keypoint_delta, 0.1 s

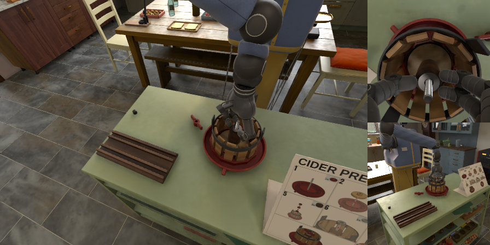R 147 530 397, 1 100 -1, -33 1 94, 34, tips 0 -29 159, 15 27 160, -15 27 161. Camera 652, -7 77 64, 100 9 0

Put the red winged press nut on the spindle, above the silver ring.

R500491500499501505502501497t500500500i500500500m500500500
